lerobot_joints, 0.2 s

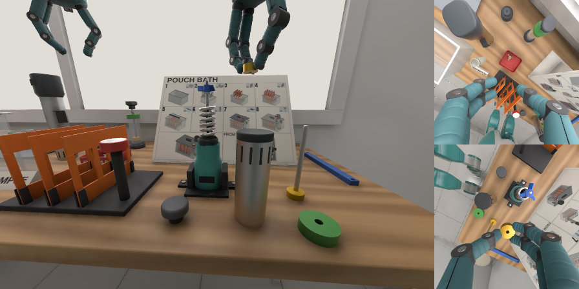R joints 124 63 -66 107 -68 102 -124, 444 -122 238, -1 0 -100, 94 34 -1, 13, tips 0 -16 145, 12 17 147, -12 12 146. L joints 139 50 -98 38 -65 105 -51, 642 257 302, 0 -1 -100, 38 -93 1, 32, tips 0 25 146, 12 -24 147, -12 -24 146. Torso joints 392. Base. Camera 189 -16 166, 95 -17 -26, -17 -98 0
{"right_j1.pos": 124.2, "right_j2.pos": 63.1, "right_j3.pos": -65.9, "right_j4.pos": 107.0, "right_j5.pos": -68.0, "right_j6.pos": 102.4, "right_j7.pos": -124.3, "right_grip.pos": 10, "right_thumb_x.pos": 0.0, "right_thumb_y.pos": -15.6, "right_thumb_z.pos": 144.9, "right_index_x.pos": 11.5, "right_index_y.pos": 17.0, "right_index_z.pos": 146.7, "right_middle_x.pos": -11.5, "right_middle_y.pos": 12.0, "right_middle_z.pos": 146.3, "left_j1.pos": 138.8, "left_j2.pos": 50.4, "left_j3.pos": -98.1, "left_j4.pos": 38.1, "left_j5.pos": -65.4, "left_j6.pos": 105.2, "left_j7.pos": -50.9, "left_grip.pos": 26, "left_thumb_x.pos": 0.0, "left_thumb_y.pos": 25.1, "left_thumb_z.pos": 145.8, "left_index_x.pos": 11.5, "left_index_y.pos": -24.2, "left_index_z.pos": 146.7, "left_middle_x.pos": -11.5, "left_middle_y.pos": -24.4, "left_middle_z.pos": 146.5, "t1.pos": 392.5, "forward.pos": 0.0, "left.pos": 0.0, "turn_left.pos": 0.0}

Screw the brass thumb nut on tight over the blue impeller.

{"right_j1.pos": 128.7, "right_j2.pos": 54.3, "right_j3.pos": -67.7, "right_j4.pos": 95.9, "right_j5.pos": -68.9, "right_j6.pos": 103.7, "right_j7.pos": -144.4, "right_grip.pos": 0, "right_thumb_x.pos": 0.0, "right_thumb_y.pos": 2.9, "right_thumb_z.pos": 136.3, "right_index_x.pos": 11.5, "right_index_y.pos": 0.0, "right_index_z.pos": 139.8, "right_middle_x.pos": -11.5, "right_middle_y.pos": -1.5, "right_middle_z.pos": 140.5, "left_j1.pos": 138.8, "left_j2.pos": 50.4, "left_j3.pos": -98.1, "left_j4.pos": 38.2, "left_j5.pos": -65.4, "left_j6.pos": 105.1, "left_j7.pos": -50.8, "left_grip.pos": 26, "left_thumb_x.pos": 0.0, "left_thumb_y.pos": 25.2, "left_thumb_z.pos": 145.0, "left_index_x.pos": 11.5, "left_index_y.pos": -24.8, "left_index_z.pos": 146.3, "left_middle_x.pos": -11.5, "left_middle_y.pos": -24.1, "left_middle_z.pos": 146.5, "t1.pos": 392.5, "forward.pos": -0.2, "left.pos": -0.1, "turn_left.pos": 0.0}
